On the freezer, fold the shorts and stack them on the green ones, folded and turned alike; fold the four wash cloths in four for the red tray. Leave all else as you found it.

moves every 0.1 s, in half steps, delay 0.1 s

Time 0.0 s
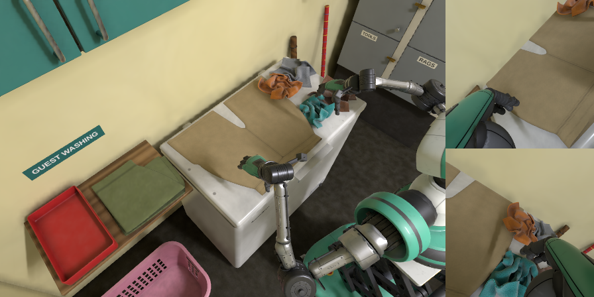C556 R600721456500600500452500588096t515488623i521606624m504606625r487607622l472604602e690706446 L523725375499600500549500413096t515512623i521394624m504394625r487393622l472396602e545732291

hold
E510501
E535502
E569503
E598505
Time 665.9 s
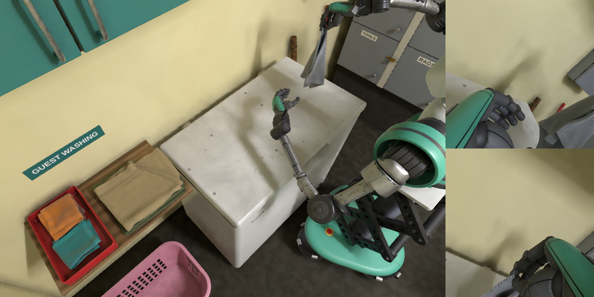C556 R595671507475596512444476580000t515547621i523556626m504554624r487550622l472552609e700658502 L567728475574519565566502424041t515481624i521425625m504425625r488424622l473423609e579736348

hold
hold
hold
hold
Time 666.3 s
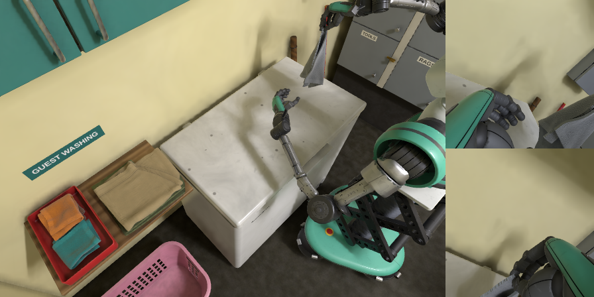C556 R596671507475596512444476580000t515547621i523556626m504554624r487550622l472552609e700658502 L567728475574519565566502424041t515481624i521425625m504425625r488424622l473423609e579736348

hold
hold
hold
hold
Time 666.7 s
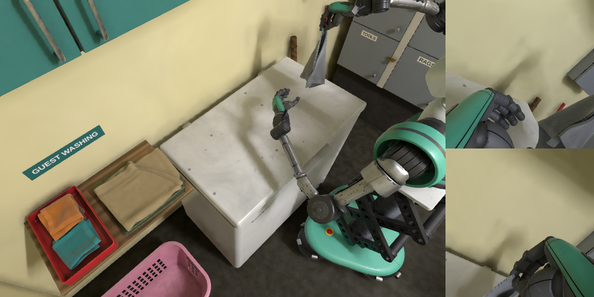C556 R596671507475596512444476580000t515547621i523556626m504554624r487550622l472552609e700658502 L567728475574519565566502424041t515481624i521425625m504425625r488424622l473423609e579736348

L511500506501500498500t500499500i500502500m500502500r500502500l500502500
L521502515503500497500t500494499i500503500m500501500r500503500l500503500
L526504519503498497500t500498500i500502500m500502500l500501500
L526504519501498496500t500494499i500503500m500502500r500502500l500502500
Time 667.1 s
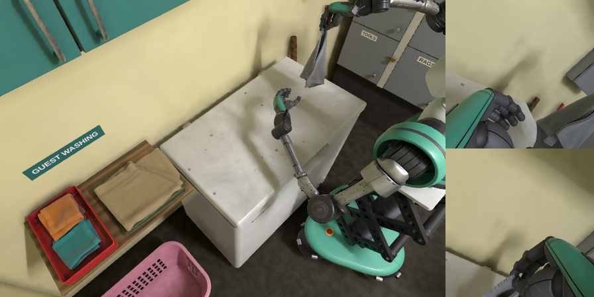C556 R595671507475596512444476580000t515547621i523556626m504554624r487550622l472552609e700658502 L569728476574518565566502424038t515479624i521427625m504426625r488426622l473424609e579737349

L527502517503498497500t501484496i500509498m500505499
L527502517503500497500t500501500i500501500m500500501r500502500l500502500
L526502519t500497500i500503500m500502500
L527502520501500498500t499508502i500497501l500502500e497500510
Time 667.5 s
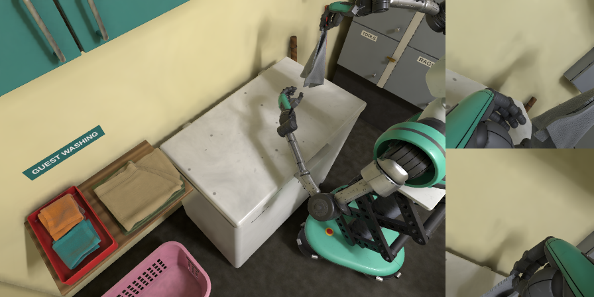C556 R596671507475596512444476580000t515547621i523556626m504554624r487550622l472552609e700658502 L576729481574515566566501425026t515471623i521432625m504429625r488429622l472426609e581739352

L527500520m500502500e497500510
L527500520t500504501i500499500m500499500r500501500
L529500521t500501500m500501500l500501500
L529500521t500501500i500499500m499500500r500501500l500501500
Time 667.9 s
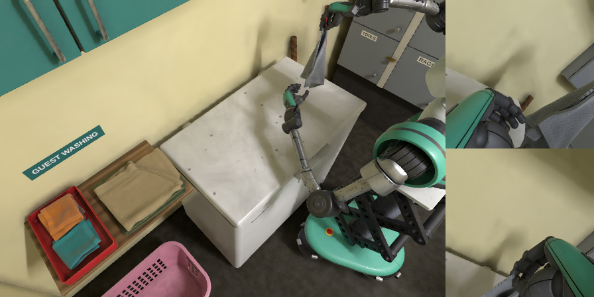C556 R595671507475596512444476580000t515547621i523556626m504554624r487550622l472552609e700658502 L581730486574514566566501425031t515476624i521431625m504430625r488430622l472428609e581739355

L532500521t501494499i500503500m500502500
L530500520t500499500i500501500
L518498512t501493499i500503500m500502500
Lt500502501i500499500m500501500
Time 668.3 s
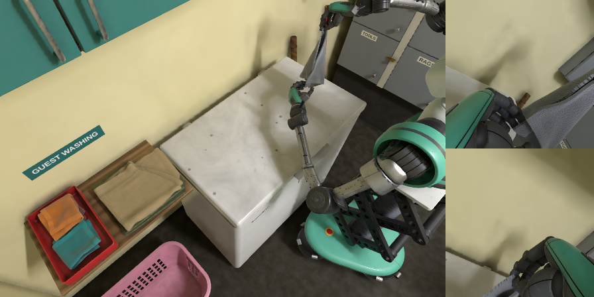C556 R596671507475596512444476580000t515547621i523556626m504554624r487550622l472552609e700658502 L588730490574514566566501425026t515473624i521432625m504431625r488430622l472429609e581740358

hold
L498500499m500499500
hold
hold
hold
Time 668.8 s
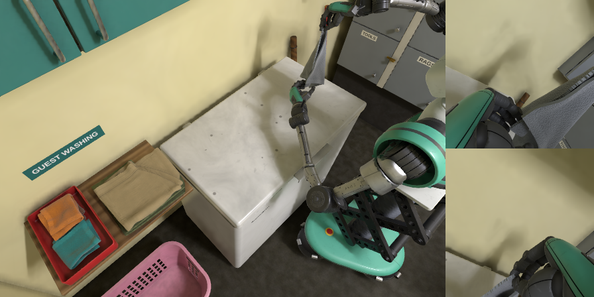C556 R595671507475596512444476580000t515547621i523556626m504554624r487550622l472552609e700658502 L588730490574514566566501425028t515475625i521432625m504431625r488430622l472429609e581740358

hold
hold
hold
L498496499t500498500m500501500r500502500l500501500
L497494500t500495499i500501500r500505500l500504500
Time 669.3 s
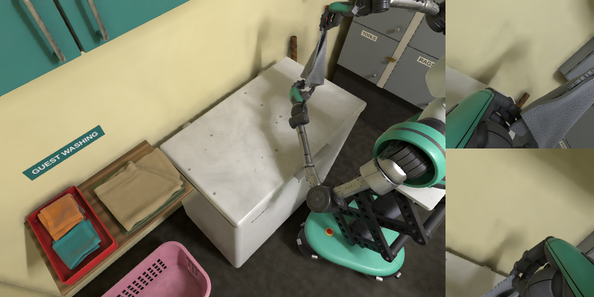C556 R596671507475596512444476580000t515547621i523556626m504554624r487550622l472552609e700658502 L588730490574514566566501425028t515474625i521432625m504431625r488431622l472429609e581740358

L497494500t501481495i500508498m500505499l500504500
Lt500498500i500504500m500504500
Lt501490497i500505499m500503499r500503500l500503500
Lt499506502i500498501m500501500r500502500
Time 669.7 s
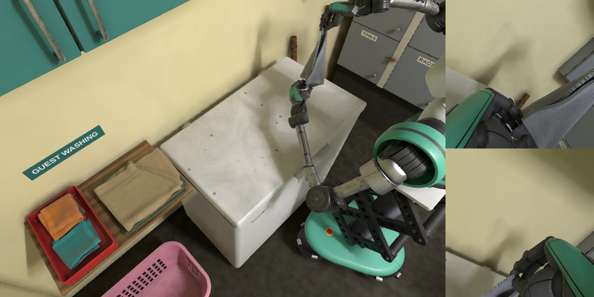C556 R596671507475596512444476580000t515547621i523556626m504554624r487550622l472552609e700658502 L587729490574514566566501425014t515465623i521437625m504435625r488435622l472433609e581740358

Lt500502500i500499500r500503500l500504500
L500498500t501491497i500505498m500503499r500503500
Lt500502500i500499500m500499500r500501500l500501500
Lt501491497i500504499m500502499r500501500l500501500
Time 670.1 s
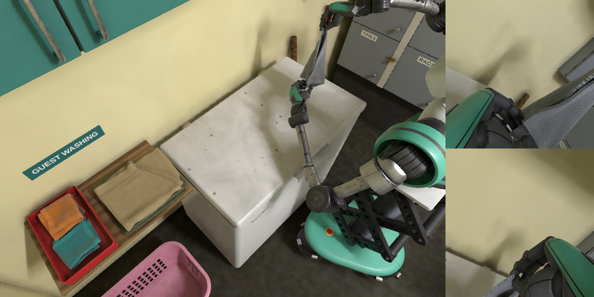C556 R596671507475596512444476580000t515547621i523556626m504554624r487550622l472552609e700658502 L587729490574514566566501425007t516460621i521439624m504437624r488439622l472437609e581740358

Lt502484494i500508498m500504499
Lt503477490i499513496m500507498
Lt502483493r500501500l501501500
Lt501487494r500502500l501502500
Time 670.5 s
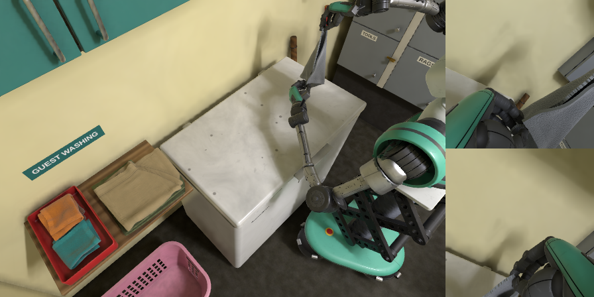C556 R596671507475596512444476580000t515547621i523556626m504554624r487550622l472552609e700658502 L587729490574514566566501425000t517454620i521440624m504442623r488439622l472437609e581740358

Lt501489495i500510497r500503500l500503500
Lt501488495i500511497m501503500l500503500
Lt502487494
Lt502482491i499514495m500505499r500502500
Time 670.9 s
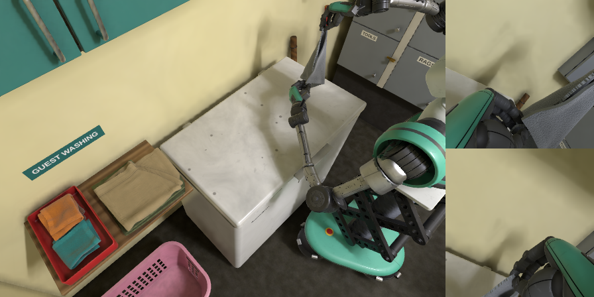C556 R596671507475596512444476580000t515547621i523556626m504554624r487550622l472552609e700658502 L587729490574514566566501425000t517454621i521440624m504443624r488442622l472441609e581740358

Lt503476486i499518493m500507497l500501500
Lt504473484i499519492m500507497
Lt504471482i500521491m501508496r500501500l500502500
Lt505471482i500522491r500501500
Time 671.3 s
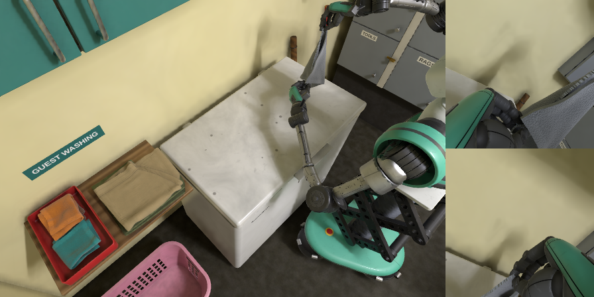C556 R596671507475596512444476580000t515547621i523556626m504554624r487550622l472552609e700658502 L587729490574514566566501425000t517453620i521441624m504444623r488444622l472442609e581740358

Lt504471482m501508497r500502500
Lm500507497l500501500
Lt502471482m500507497r500502500l500502500
Lm500507497
hold
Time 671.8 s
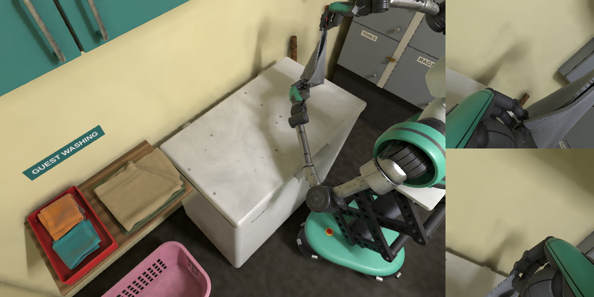C556 R596671507475596512444476580000t515547621i523556626m504554624r487550622l472552609e700658502 L587729490574514566566501425000t520451620i528442625m505448623r488447622l472445609e581740358

Lt501470481i491521491m500507497r500501500l500501500
hold
Li491522491r500501500l500501500
Lm501507497r500502500l500501500
Li492523490
Li498525488
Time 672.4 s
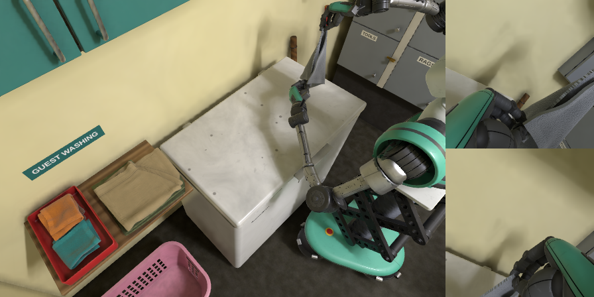C556 R596671507475596512444476580000t515547621i523556626m504554624r487550622l472552609e700658502 L587729490574514566566501425000t516449620i521441626m504448623r488448622l472446609e581740358

hold
Lt504471481
Lm500508496
hold
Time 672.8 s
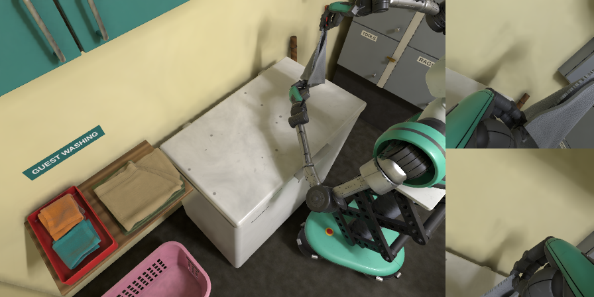C556 R596671507475596512444476580000t515547621i523556626m504554624r487550622l472552609e700658502 L587729490574514566566501425000t517449620i523441626m505448624r488449622l472447609e581740358

hold
hold
hold
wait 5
R502506504498498499500 L482492490495500506500
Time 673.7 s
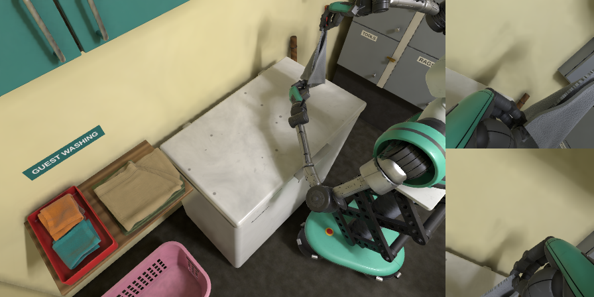C556 R596671507475596512444476580000t515547621i523556626m504554624r487550622l472552609e700658502 L587729490574514566566501425000t517449620i523441626m504448624r488449622l472447609e581740358

R501512508497496497500 L463486482490500512500
R501516511497494497500 L457482480487502515500
R501516511 L460480482486502517500
R503514513498496499500 L462478484486502520500
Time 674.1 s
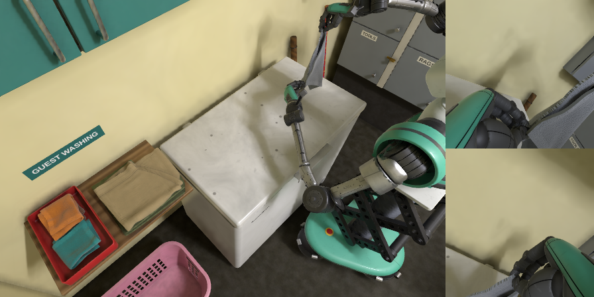C556 R596674509476597509441478578000t515547621i523556626m504554624r487550622l472552609e702660503 L579726486572528564566502425000t517449620i523441626m504448624r488449622l472447609e575734356

R501514511497496500500 L465476486486502520500
R501514511497496500500 L466476488486502520500
R503514513497496500500 L468474489485500521500
R503514515497496500500 L470472493484500523500
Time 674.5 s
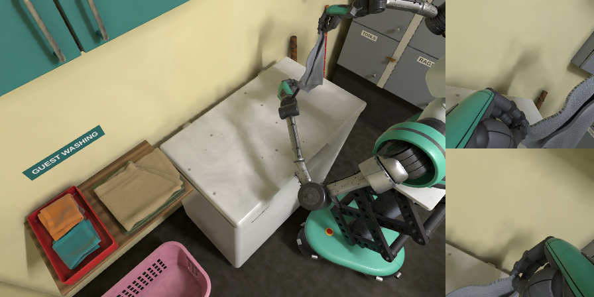C556 R596677512476597506439480576000t515547621i523556626m504554624r487550622l472552609e703663504 L571721483567545559565503424000t517449620i523441626m504448624r488449622l472447609e569727356

R503514515498496499500 L471470494482500524500
R501512514498496499500 L473468495484500526500
R501514514497498500500e509504502 L473468495483500527500
R503514513497498500500 L476466498483500527500
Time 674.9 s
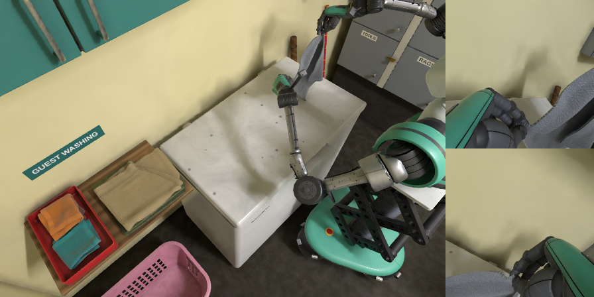C556 R596681515476597504437481575000t515547621i523556626m504554624r487550622l472552609e705665504 L564715482557563553564506424000t517449620i523441626m504448624r488449622l472447609e564719360

R503514513497498500500 L477464499483500527500
R503514513497498500500 L480464499483500527500
R501514511496496502500 L482466500484500526500
R500514510496496502500 L485466503484498526500
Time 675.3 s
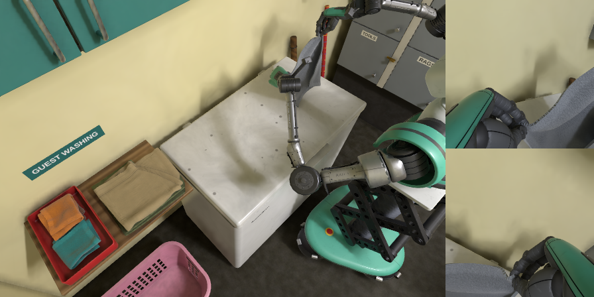C556 R596684518475597501435483574000t515547621i523556626m504554624r487550622l472552609e706667505 L559709482543579544563508423000t517449620i523440626m504447624r488449622l472447609e560712366

R500518510496498502500 L485464506484498526500i497526488
R501518508496498502500 L486462507484500526500
R502518510496498502500 L486464507484500526500l500501500
R501520508494496501500 L489462507484500526500
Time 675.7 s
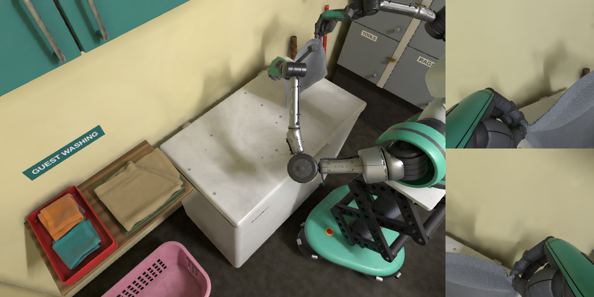C556 R596688520474597498434484574000t515547621i523556626m504554624r487550622l472552609e707669506 L555701482526590534562511422000t517448620i521440626m504447624r488449622l472447609e558705374

R499520507494496501500 L489462507483500527500
R501520506496498502500 L491462511484498528500
R501520506495498503500 L493464512487498525500
R502512504 L496476507492500516500
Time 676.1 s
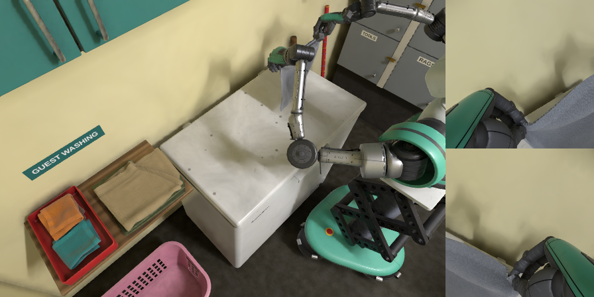C556 R596692521474596494433486573000t515547621i523556626m504554624r487550622l472552609e708671506 L553695484510597524561513422000t517448620i521440626m504447624r488449622l472447609e558699380

hold
hold
hold
hold
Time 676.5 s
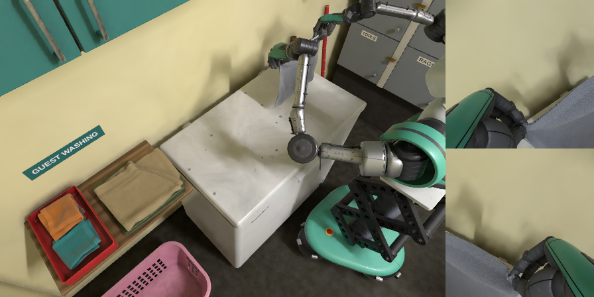C556 R596693521473596493433486573000t515547621i523556626m504554624r487550622l472552609e709673507 L552693484505598522560514421000t517448620i521440626m504447624r488449622l472448609e558696383

hold
hold
hold
hold
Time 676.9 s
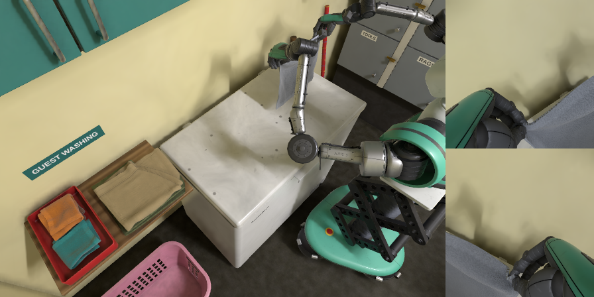C556 R596693521473596493433486573000t515547621i523556626m504554624r487550622l472552609e709673507 L552693484505597522560514421000t517448620i521440626m504447624r488449622l472448609e558696383

hold
B500504500
B499511499
B499520498
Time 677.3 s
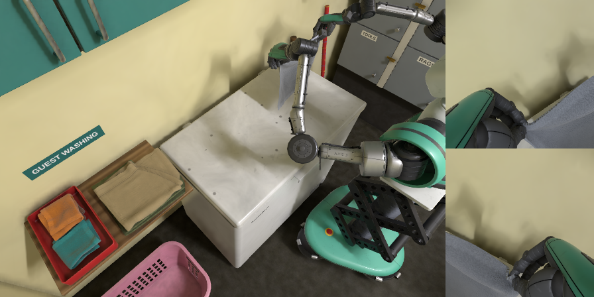C556 R596693521473596493433486573000t515547621i523556626m504554624r487550622l472552609e707673505 L552693484505598521560514421000t517448620i521440626m504447624r488449622l472448609e557696382

B499528498
B499535498
B498541497
B497547496
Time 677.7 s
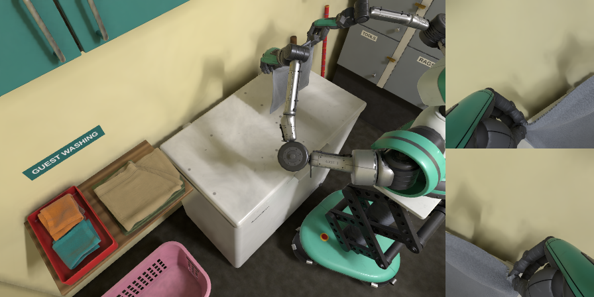C556 R585693511473596493433486573000t515547621i523556626m504554624r487550622l472552609e698673495 L541693475506598521559514421000t517448620i521440626m504447624r488449622l472448609e546696373

B497552496
B498555496
B498558495
B497560495
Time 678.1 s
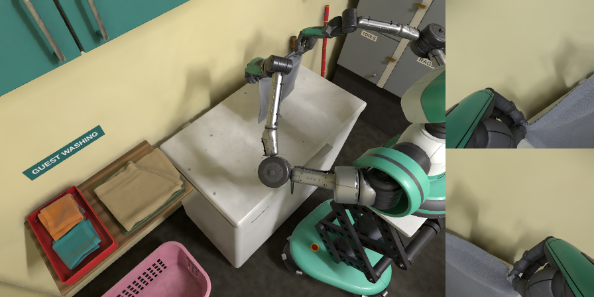C556 R570693496473596493434486574000t515547621i523556626m504554624r487550622l472552609e682673479 L525693460506597522558514420000t517448620i521440626m504447624r488449622l472448609e529696359

B497561495
B497560496
B497558496
B497556496
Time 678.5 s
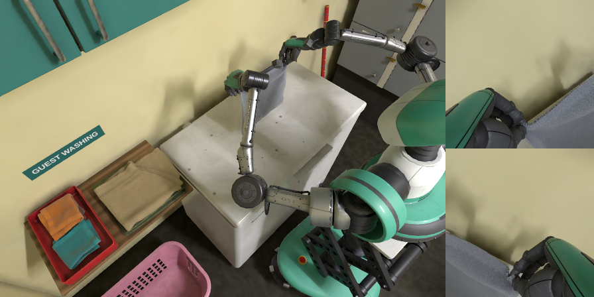C556 R552693480473596494435486575000t515547621i523556626m504554624r487550622l472552609e663673462 L506693445506597522557514419000t517448620i521440626m504447624r488449622l472448609e509696344

B498552496
B498547496
B498541496
B498535497
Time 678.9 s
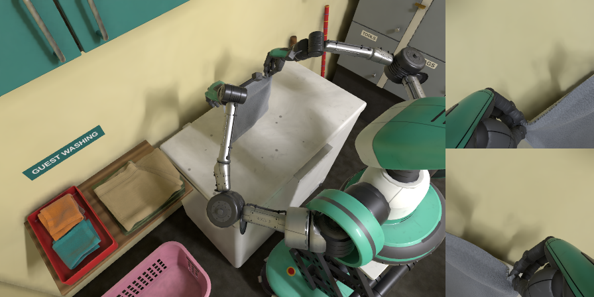C556 R537693468473596494436486576000t515547621i523556626m504554624r487550622l472552609e649673448 L491693433507597521556514418000t517448620i521440626m504447624r488449622l472448609e493696332

L504498501 B499527498
B499519499
B500512499
hold
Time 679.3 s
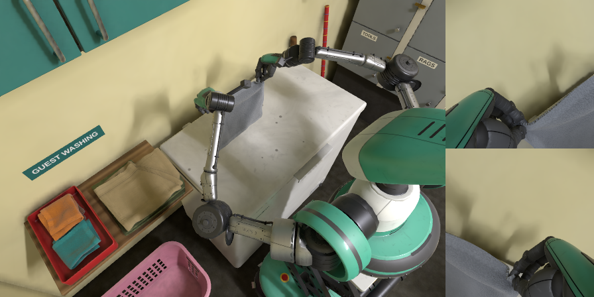C556 R531693462473596494436486576000t515547621i523556626m504554624r487550622l472552609e642673442 L485693427507597522556514418000t517448620i521440626m504447624r488449622l472448609e486696326

hold
hold
hold
hold
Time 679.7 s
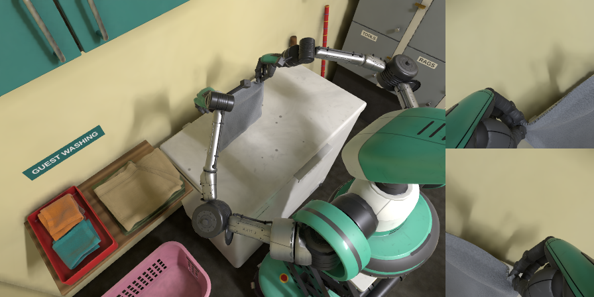C556 R531693463472596494437486576000t515547621i523556626m504554624r487550622l472552609e642673442 L485693428507598521556514418000t517448620i521440626m504447624r488449622l472448609e486696327

hold
hold
hold
hold
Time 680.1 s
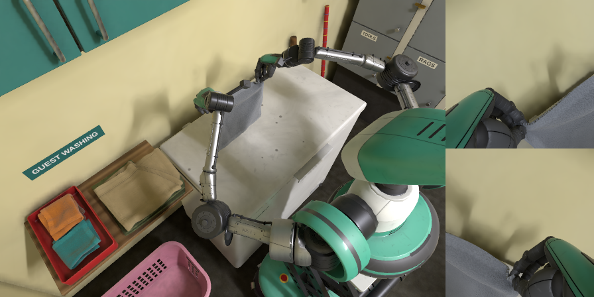C556 R531693462473596494437486576000t515547621i523556626m504554624r487550622l472552609e642673442 L485693428507597521556514418000t517448620i521440626m504447624r488449622l472448609e486696326

hold
hold
hold
hold
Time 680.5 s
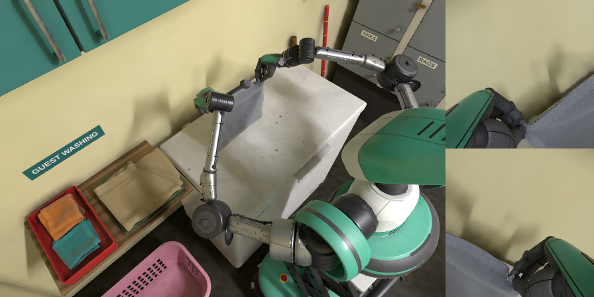C556 R531693462473596494437486576000t515547621i523556626m504554624r487550622l472552609e642673442 L485693428507597521556514418000t517448620i521440626m504447624r488449622l472448609e486696326

hold
hold
hold
hold
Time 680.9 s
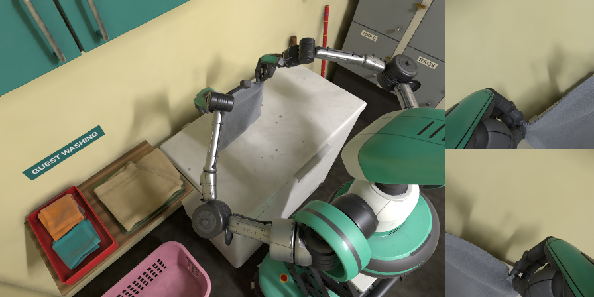C556 R531693462473596494437486576000t515547621i523556626m504554624r487550622l472552609e642673442 L485693428507597521556514418000t517448620i521440626m504447624r488449622l472448609e486696326

hold
hold
hold
hold
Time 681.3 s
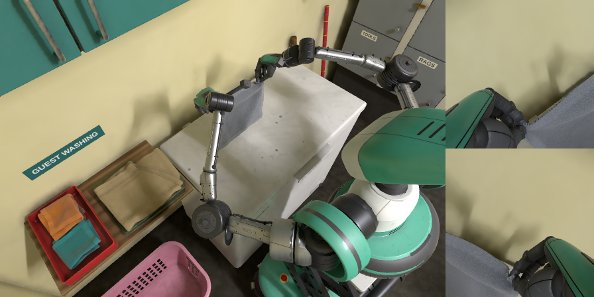C556 R531693462473596494437486576000t515547621i523556626m504554624r487550622l472552609e642673442 L485693428507597521556514418000t517448620i521440626m504447624r488449622l472448609e486696326

hold
hold
hold
hold
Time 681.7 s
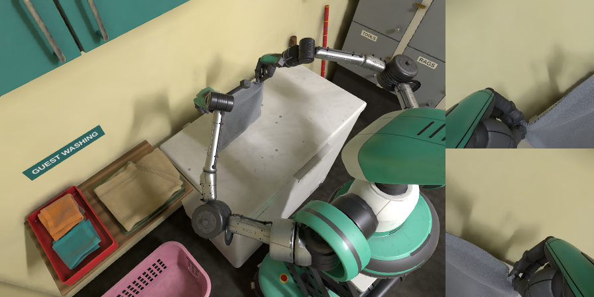C556 R531693462473596494437486576000t515547621i523556626m504554624r487550622l472552609e642673442 L485693428507597521556514418000t517448620i521440626m504447624r488449622l472448609e486696326

R488502513500498500500 L490500507
R476508525500496500500 L479504514500498500500
R474514528 L475508516
R478516523500498500500 L479510514
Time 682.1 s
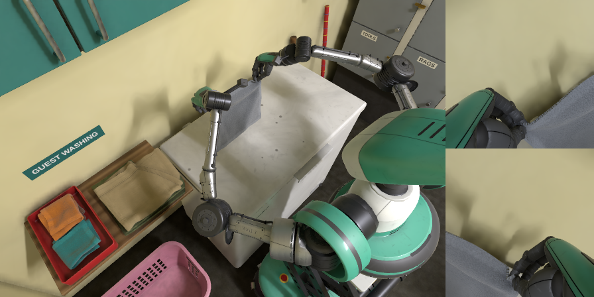C556 R527694466473596494435487575000t515547621i523556626m504554624r487550622l472552609e638674442 L481694430507597521556514419000t517448620i521440626m504447624r488449622l472448609e486696328

R485518516500498500500 L487510508
R494522508 L495512504
R500528503 L498520499
R504532498 L502530494
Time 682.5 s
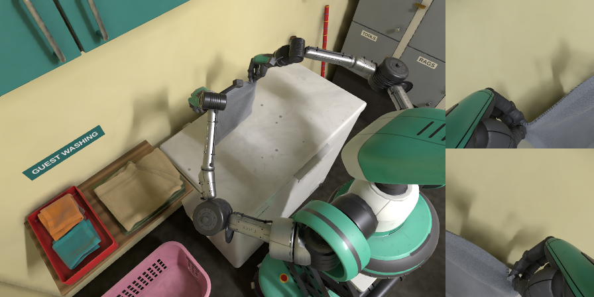C556 R525699469473596493434487574000t515547621i523556626m504554624r487550622l472552609e637676442 L480697431507597521556514419000t517448620i521440626m504447624r488449622l472448609e486697328

R508536493 L506538492
R507538490 L509538492
R510534487 L510536487
R514530485e519506502 L512532484498500499500
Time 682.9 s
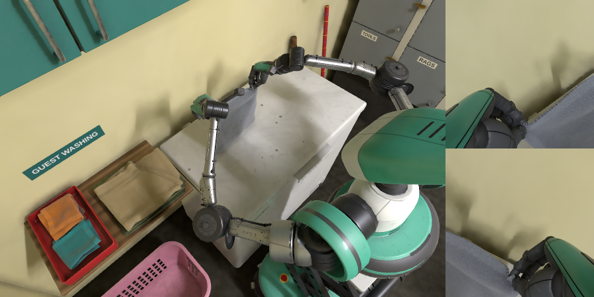C556 R526707467473596493434487574000t515547621i523556626m504554624r487550622l472552609e639680443 L481705430506597521557514419000t517448620i521440626m504447624r488449622l472448609e486702324

R515526484500498497500e517500500 L514526481
R517524480 L517524478497500498500
R520522477497500498500 L521524476
R521524476497500498500 L523526472497500498500
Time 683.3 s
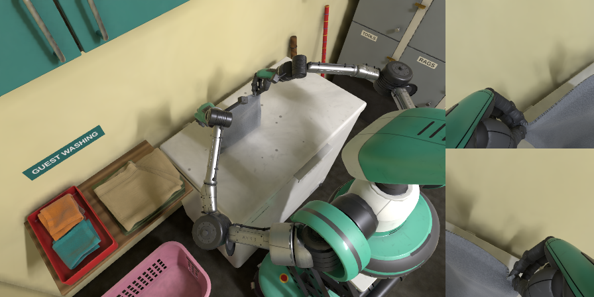C556 R530713463474596492434488574000t515547621i523556626m504554624r487550622l472552609e644680443 L485711425508598520557512419000t517448620i521440626m504447624r488449622l472448609e486705319

R521522476497498498500 L523524472497500498500
R522522474497498498500 L521522471497502498500
R521522476 L520522473496502499500
R521522476497500498500 L522524474
